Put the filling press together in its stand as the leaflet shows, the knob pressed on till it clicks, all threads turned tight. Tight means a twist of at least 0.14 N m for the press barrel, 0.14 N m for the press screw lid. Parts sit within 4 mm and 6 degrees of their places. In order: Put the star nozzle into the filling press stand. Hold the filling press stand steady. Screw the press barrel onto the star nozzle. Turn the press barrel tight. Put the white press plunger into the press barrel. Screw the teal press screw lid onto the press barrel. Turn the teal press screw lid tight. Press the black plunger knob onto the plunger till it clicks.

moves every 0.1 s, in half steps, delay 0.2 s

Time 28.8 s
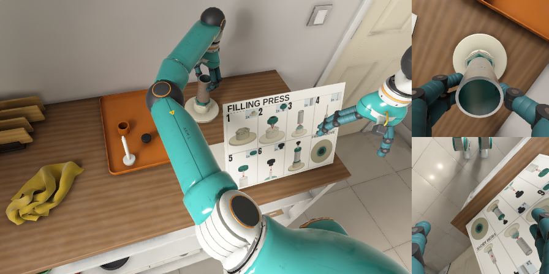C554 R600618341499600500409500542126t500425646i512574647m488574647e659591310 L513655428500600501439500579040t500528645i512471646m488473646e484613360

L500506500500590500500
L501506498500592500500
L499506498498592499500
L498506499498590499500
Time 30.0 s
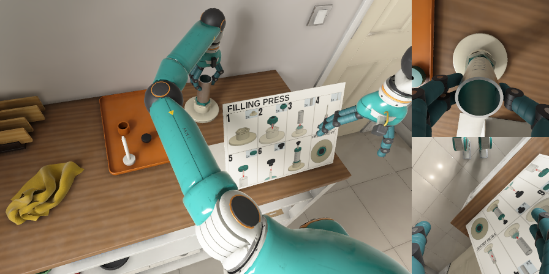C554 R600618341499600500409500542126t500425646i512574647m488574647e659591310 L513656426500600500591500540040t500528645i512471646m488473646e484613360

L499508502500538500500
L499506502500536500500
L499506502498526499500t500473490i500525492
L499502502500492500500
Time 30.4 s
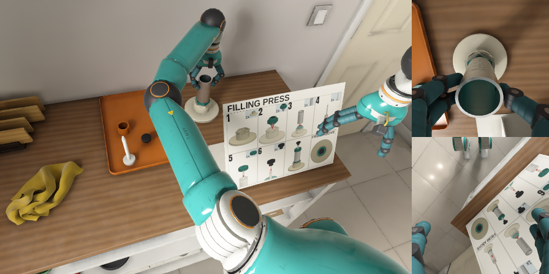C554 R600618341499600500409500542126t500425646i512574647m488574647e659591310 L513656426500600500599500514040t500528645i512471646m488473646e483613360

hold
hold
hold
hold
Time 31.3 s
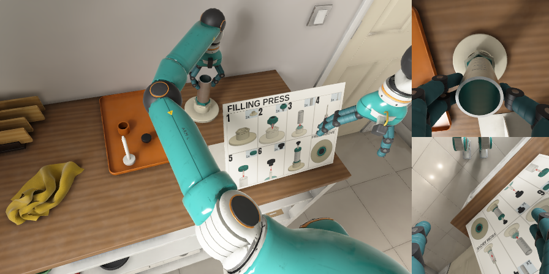C554 R600618341499600500409500542126t500425646i512574647m488574647e659591310 L513656426500600501599500514041t500529645i512470646m488473646e483613360

L499500502t500505500i500495500m500494500
L500486500500496500500t500508500i500493500m500490500
L500470500499490502500i500495500m500492500
L499452498498484501500m500495500
L496440493498478501500m500499500
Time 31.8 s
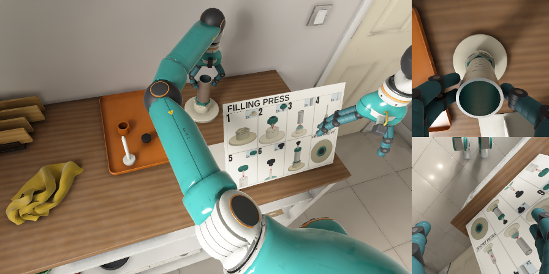C554 R600618342499600500409500542126t500425646i512574647m488574647e659591310 L513655427500600500599500513050t500534645i512466646m488468646e483612360

L481440478498470501500
L462450463497468503500e465466474
L442462446497468503500e441468458
L429472430498466501500e424474443
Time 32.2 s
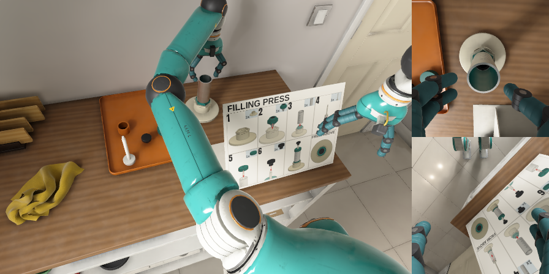C554 R600618342499600500409500542126t500425646i512574647m488574647e659591310 L511643424499600499595501530060t500539645i512463646m488462646e484607360

L423484422496466501500
L423494424496468501500
L423498424496466501500
L423502422496466501500
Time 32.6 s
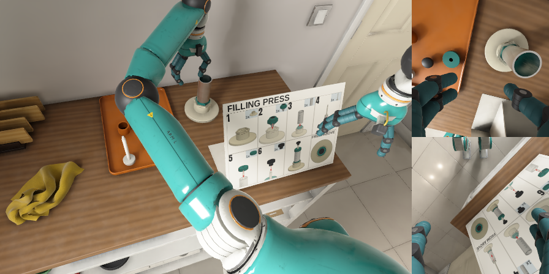C554 R600618341499600500409500542126t500425646i512574647m488574647e659591310 L497637410498600497585503553060t500539645i512463646m488462646e469601348

L423508422496468501500
L421512422494468500500
L423514424496466499500
L423518424496466499500
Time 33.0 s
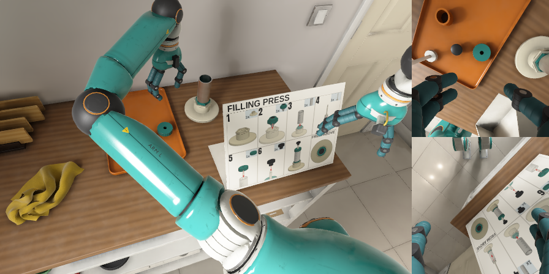C554 R600618342499600500409500542126t500425646i512574647m488574647e659591310 L480637393498600494569506572060t500539645i512462646m488462646e456594329

L425520425496468501500
L428524428496468501500e494470426
L436524436496466499500e493484438
L447524449496468499500e496492453
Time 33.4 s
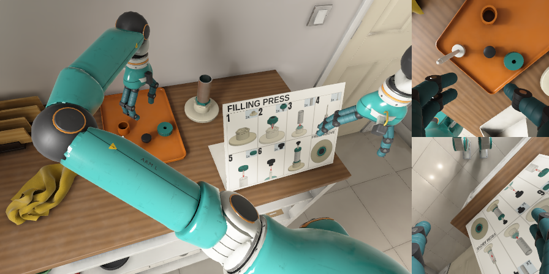C554 R600618341499600500409500542126t500425646i512574647m488574647e659591310 L464641377500600491549508587060t500539645i512462646m488462646e451583309

L462522463496474499500e499494471
L477518477496480499500e500496484
L488508489498488501500
hold
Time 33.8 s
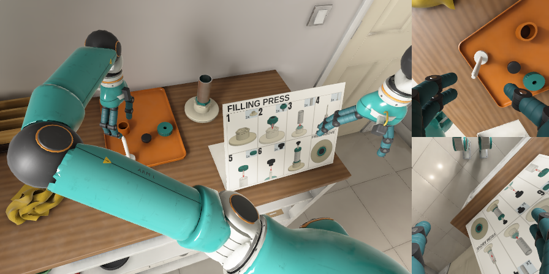C554 R600618341499600500409500542126t500425646i512574647m488574647e659591310 L452647365504599489527510596060t500539645i512462646m488462646e450581298

hold
hold
L501524498t500496500i500504500m500504500
L500548494t500488500i500512500m500512500
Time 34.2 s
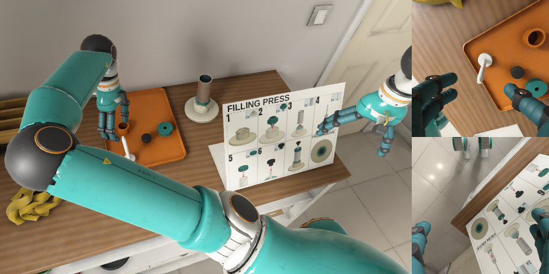C554 R600618341499600500409500542126t500425646i512574647m488574647e659591310 L451648364504599488522511597060t500539645i512462646m488462646e451580298

L500556494
L501552498t500489500i500512500m500512500
L500540500t500489500i500512500m500512500
L499528498t500498500i500501500m500501500
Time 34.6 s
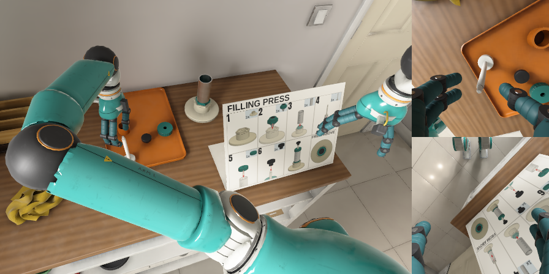C554 R600618342499600500409500542126t500425646i512574647m488574647e659591310 L451656363504599488522511597044t500531645i512470647m488470647e450581298

L500514500t500497499i500503499m500503499
L500504500t500498500i500503500m500503500
hold
Lt500497501
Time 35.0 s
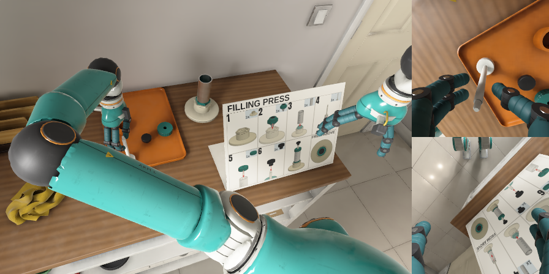C554 R600618342499600500409500542126t500425646i512574647m488574647e659591310 L451662363504599488522511597030t500524645i512477646m488477646e450581300

Lt500497501i500503500m500503500
Lt500498500
L500500500500502500500t500498500i500503500m500503500
Lt500495500i500505500m500505500
L500500500500504500500
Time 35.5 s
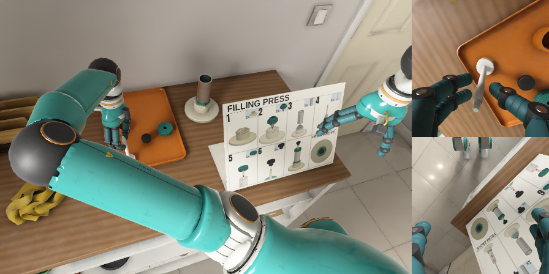C554 R600618342499600500409500542126t500425646i512574647m488574647e659591310 L451662363504599488522511597020t500520645i512482646m488482646e450581300

Lt500495500i500505500m500505500
Lt500495500i500505500m500505500
Lt500495500i500505500m500505500
Lt500495500i500505500m500505500
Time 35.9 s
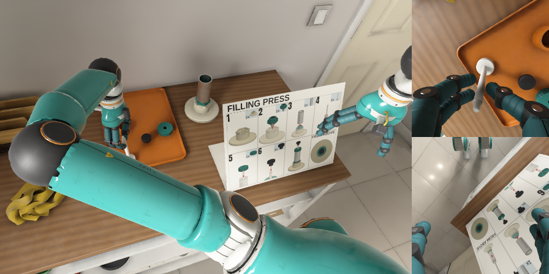C554 R600618342499600500409500542126t500425646i512574647m488574647e659591310 L451662363504599488524511596011t500515645i512487646m488487646e450581300

Lt500501500i500505500m500501500
L500498500t500501500i500505500
L500486500500496500500t500495498i500502499m500505498
L501472502500490500500t500490496i500503497m500507497
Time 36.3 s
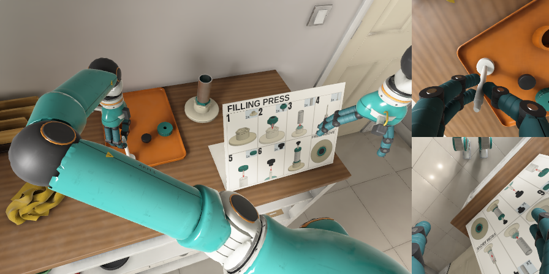C554 R600618341499600500409500542126t500425646i512574647m488574647e659591310 L451662363504599488524511596004t500512646i512492647m488489647e450581300

L510454511500480500500t500487494i500505496m500509496
L521440522500472500500t500489495m500510496e501502504
L536432536500466500500t500494498i500501500m500508497e499506518
L549430550500464500500t500498500i500497502m500507498
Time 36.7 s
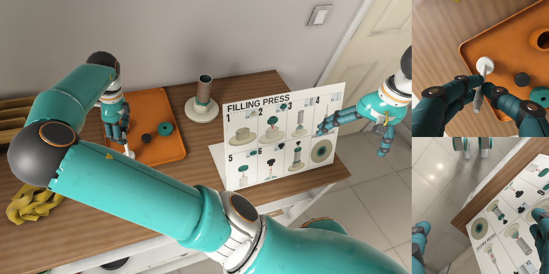C554 R600618341499600500409500542126t500425646i512574647m488574647e659591310 L452656364505599488517511598000t500509645i512497644m488489647e451580299

L557432560500462500500
L562440564500462500500t500497499i500498501m500507497
L563444566500462500500
L565448568500462500500
